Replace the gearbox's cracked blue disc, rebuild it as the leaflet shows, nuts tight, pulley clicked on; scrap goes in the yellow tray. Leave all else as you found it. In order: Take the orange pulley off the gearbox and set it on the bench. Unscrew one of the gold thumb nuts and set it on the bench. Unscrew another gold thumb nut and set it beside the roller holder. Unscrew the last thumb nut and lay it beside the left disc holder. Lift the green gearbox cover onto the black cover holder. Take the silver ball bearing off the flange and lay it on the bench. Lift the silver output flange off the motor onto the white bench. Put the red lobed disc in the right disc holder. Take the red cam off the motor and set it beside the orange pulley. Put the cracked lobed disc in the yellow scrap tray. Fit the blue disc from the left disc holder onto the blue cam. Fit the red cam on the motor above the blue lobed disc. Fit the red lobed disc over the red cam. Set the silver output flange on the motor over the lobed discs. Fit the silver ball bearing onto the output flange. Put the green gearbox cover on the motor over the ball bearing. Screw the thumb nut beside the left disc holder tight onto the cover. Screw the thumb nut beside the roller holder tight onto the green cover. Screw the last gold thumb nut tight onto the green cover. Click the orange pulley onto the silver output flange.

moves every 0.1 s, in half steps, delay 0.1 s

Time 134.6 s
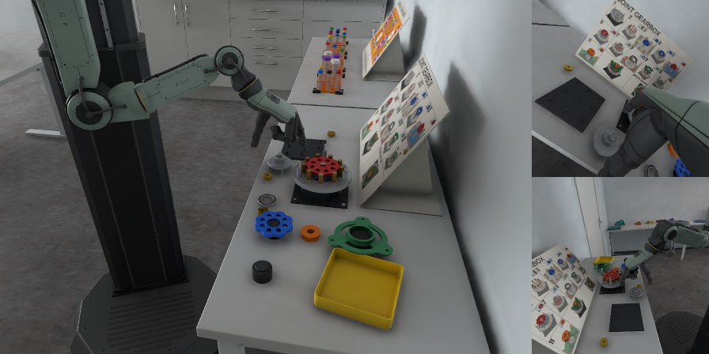C533 R506628495500600500598500480081t519488648i520624649m508553590r486548580e395590474

R535432468t500506500i500494500
R556436448t500503500i500499500
R573452432t500509501i500492501m500500498r500500498
R576476427t500501500i500499500m500499500r500501500
R573494432m500500501r500500501
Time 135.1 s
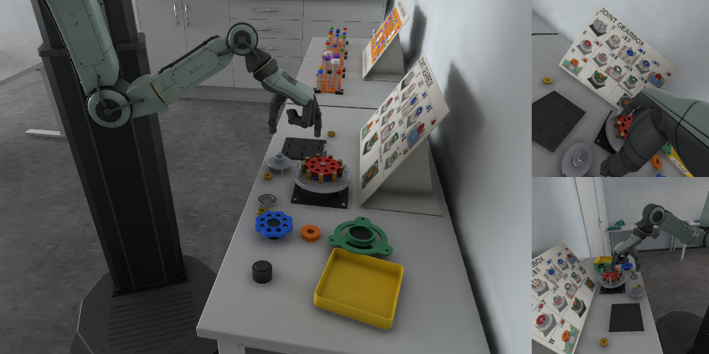C533 R518613483500600500598500480064t520500649i520613650m508553589r486548579e409589476

R559508445m500500501r500500501
R543518459t500499500
R524522477
R509520490
hold
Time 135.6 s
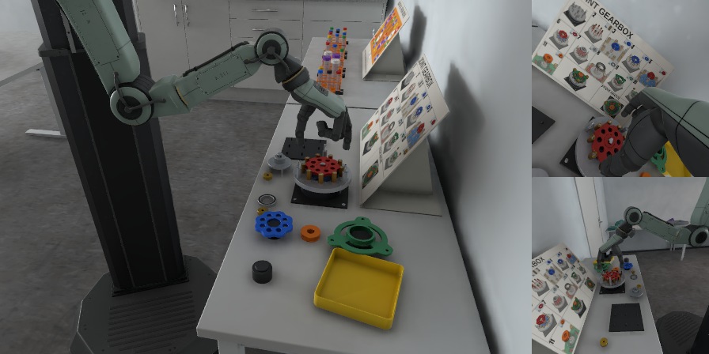C533 R533615470499600500598501480064t520500649i520612650m508552590r486548580e422587474

R500504500
hold
hold
R500500502
hold
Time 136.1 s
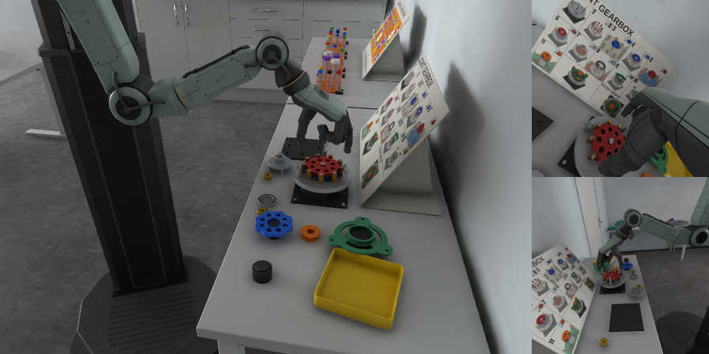C533 R533617469500600500598500480064t520500649i520612650m508552590r486548580e421587474

hold
hold
R500512500
R500526498
R500534498
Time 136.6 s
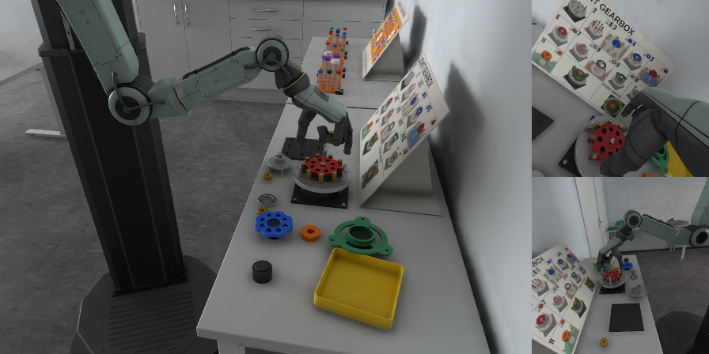C533 R533619469500600500598500480064t520500649i520612650m508552590r486548580e421587474

R500536500
R498536500
R498530500
R500522500
R500516500
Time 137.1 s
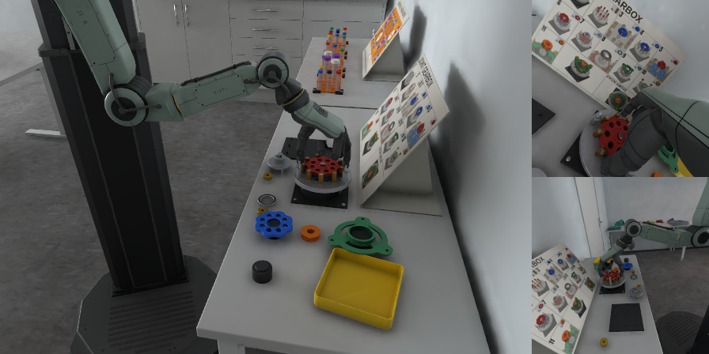C533 R533628469500600500598500480064t520500649i520612650m508552590r486548580e418588474

hold
hold
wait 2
Rt500503500i500497500
Rt500505500i500495500
Ri500495500
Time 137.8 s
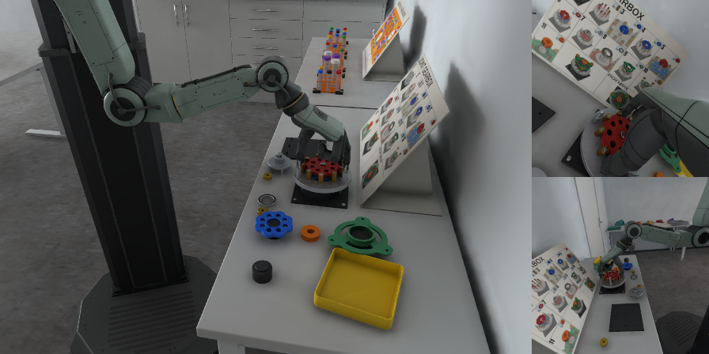C533 R533629469500600500598500480062t520501649i520611650m508552590r486548580e418588474

R500500500t500504500i500495500
Rt500504500i500495500
Rt499500500i500499500
Rt500504500i500496500m500500499r500500499
Rt500508500i500492500m500500496r500500496
Rt500511500i500490500
Rm500500496r500500496
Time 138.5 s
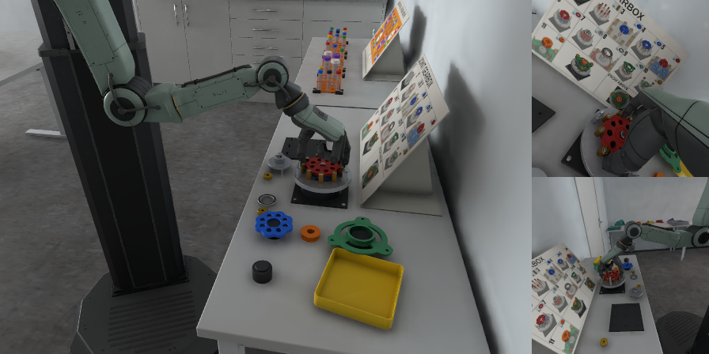C533 R533629469500600500598500480055t520505649i520606650m508553587r486548577e418588474

Rt500512500i501488500m500500496r500500497
Rm500500496r500500497
Rm500500496r500501497
Rm500500496r500501497
hold
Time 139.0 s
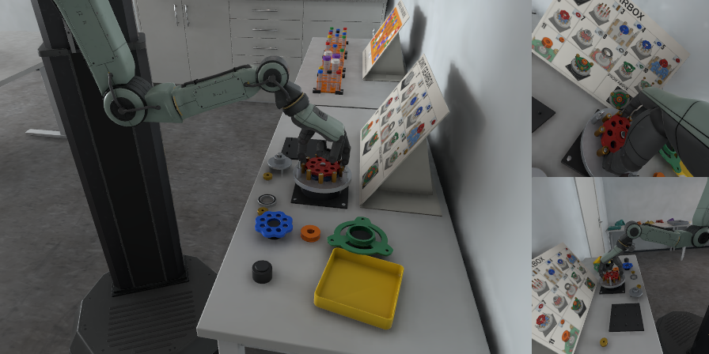C533 R533629469500600500598500480054t520506649i520605650m508553581r486549572e418588474

Rm500500497r500501497
Rm500501497r500501497
R500494500
R500486500m500501498r500501498
R500480500
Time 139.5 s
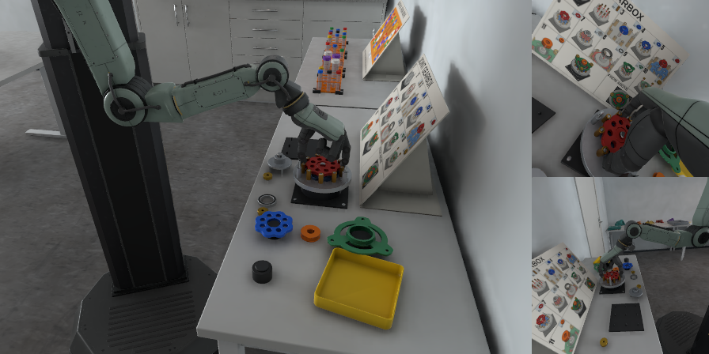C533 R533628469500600500598500480054t520506649i520605650m508554577r486550568e418588474

R500474500
R500462500
R498454500
R496458491
R491466479
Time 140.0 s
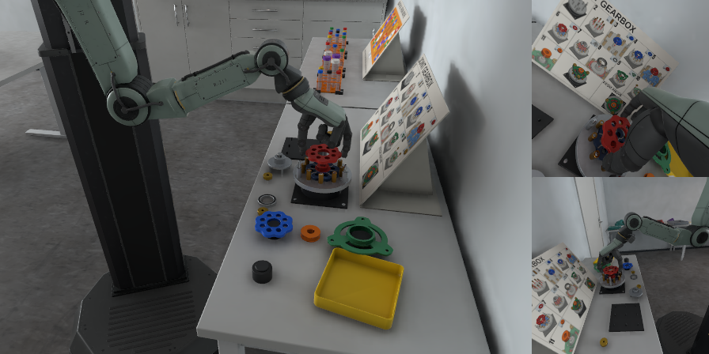C533 R533619469501600500598499480055t519506649i520605650m508554576r486551567e420587474

R477478453
R463490427
R453498408
R449502398
R447508394
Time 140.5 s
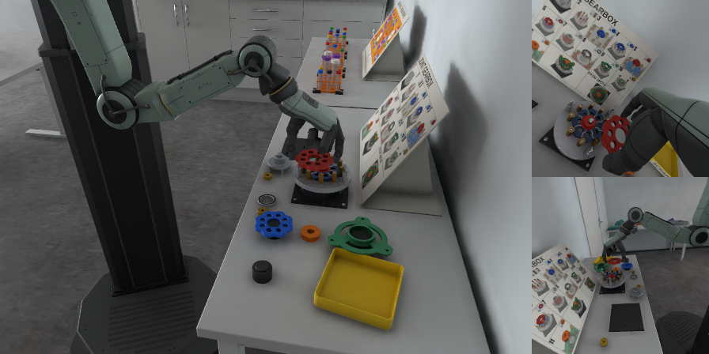C533 R524615451501600500598500480055t519506649i520605650m508554576r486551567e416588471

R449510394
R448512396
R448514396
R448516396
R448520396
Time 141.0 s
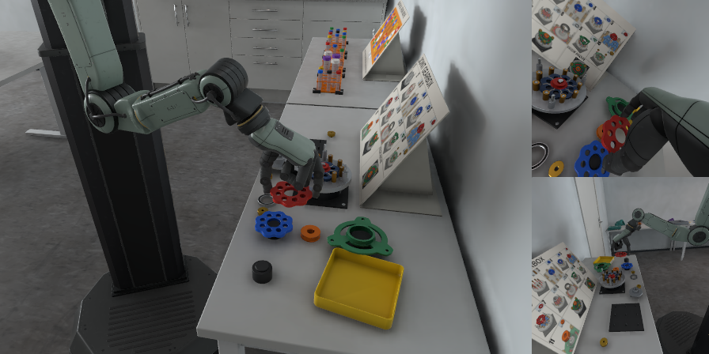C533 R509618421501600501598499480055t519506649i520605650m508554576r486551567e410589467

R451524401
R457526411
R465528427
R473528446
R483524469
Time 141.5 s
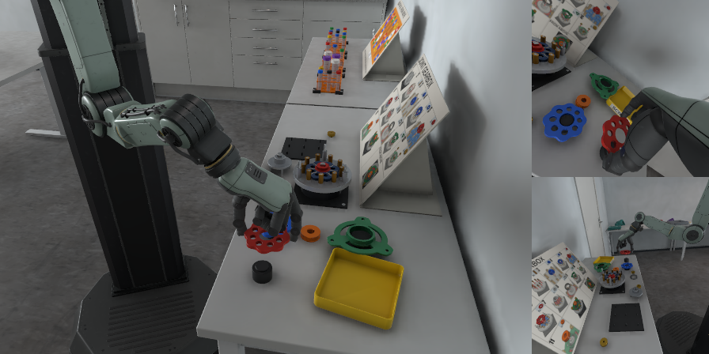C533 R497625397500600501598500480055t519506649i520605650m508554576r486551567e410588461

R493518486
R497510495
hold
hold
Rt501512500
hold
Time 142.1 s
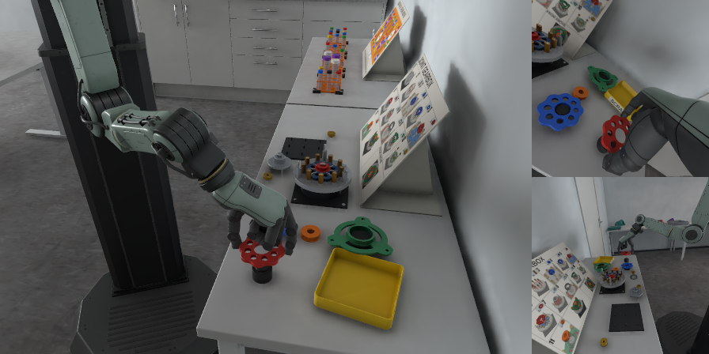C533 R495629394500600500598500480055t520506649i520605650m508554576r486551567e410588460

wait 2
R500510502498500500500
R499522504
R499532506498500501500
R499534504496500501500
R500532502
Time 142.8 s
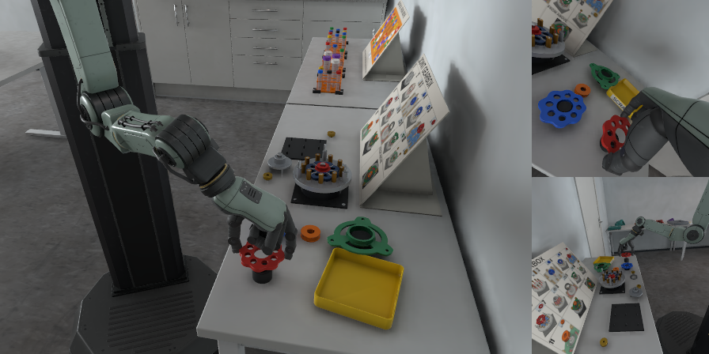C533 R495633395500600499598500480055t520506649i520605650m508554576r486551567e409588461

R500526500
R500520500
R500514500
hold
hold
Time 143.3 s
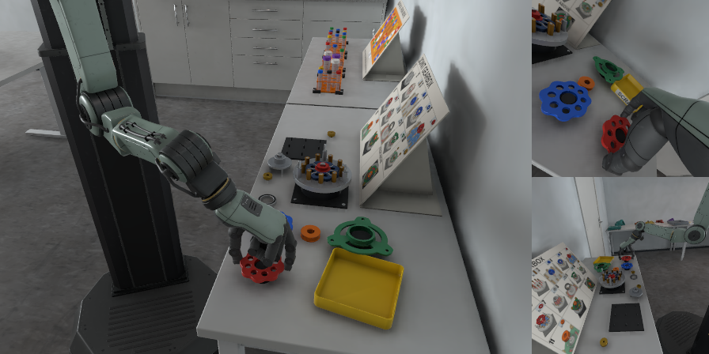C533 R495640395500600497598500480055t520506649i520605650m508554576r486551567e408588462

hold
Rt501506500i500494500
R500500500500498500500t499500500i500499500
Rt500499500i500501500
R498500500500502500500
Rt500499500i500501500
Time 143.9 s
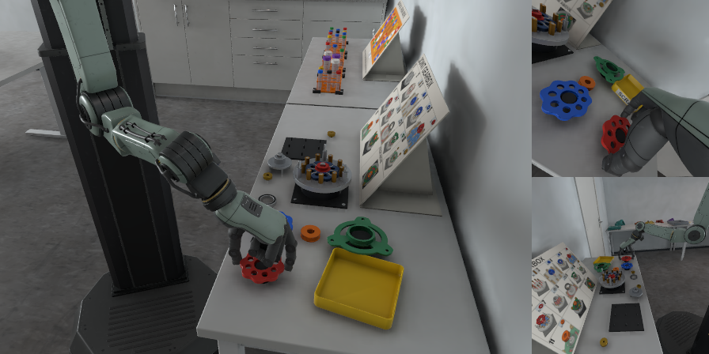C533 R495640395500600497598500481057t520504649i520607650m508554576r486551567e408588462

R500498500500498500500i500501500
R500490500t500495500i500505500m500500501r500500501
R500482500502500500500t500493500i500508500m500499506r500498506
R500474500t500493500m500498509r500499506
R500470500504500499500m500498509r500499506
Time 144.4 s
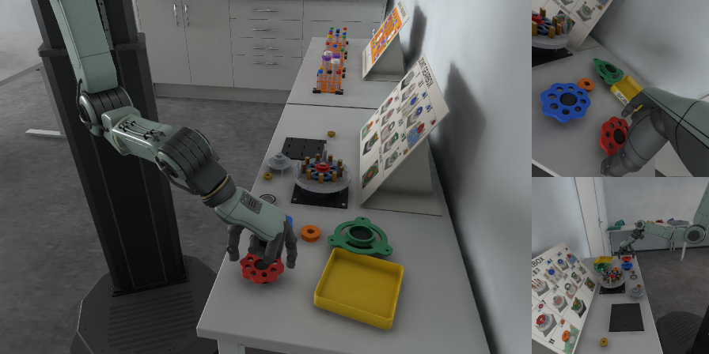C533 R495637395500600498598500481066t520499649i519614650m508553579r486550571e408588462

R500476500t500499500m500500507r500499506
R500484498m500501505r500499506
hold
R500498500
hold
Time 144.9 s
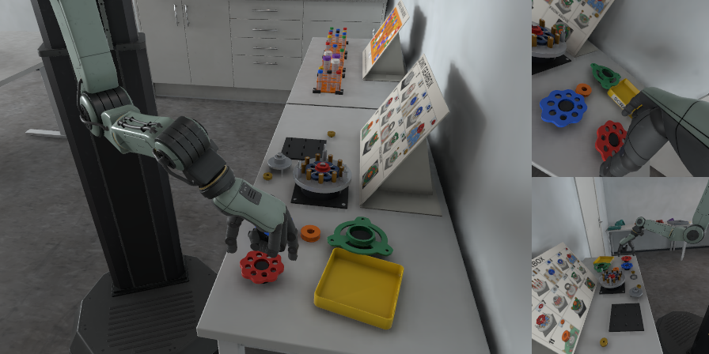C533 R495633395500600500598500481069t520496648i519615650m508553589r486549579e409588461

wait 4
R504490507t500505500i500495500
R511480521t500508500i500491500
R523472547t500510500i500489500
R536468571t500511500i500489500
R544468587t500511500i500489500
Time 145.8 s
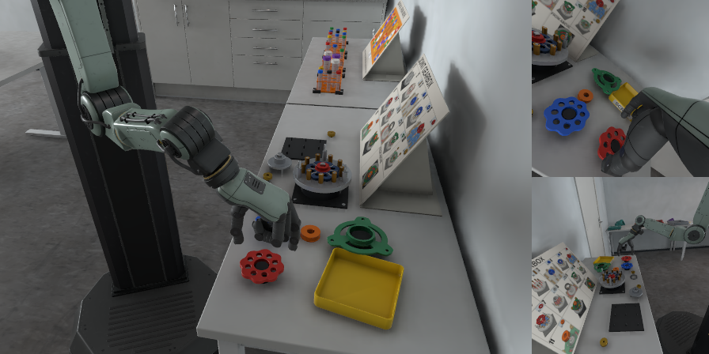C533 R498629400500600500598500481057t520504649i520607650m508553589r486549579e409588463

R550472597t500512500i500489500
R551474600t500511500i500489500
R551476600t500510500i500489500
R551478600t500509500i500496500
R551480602t500503500i500496500
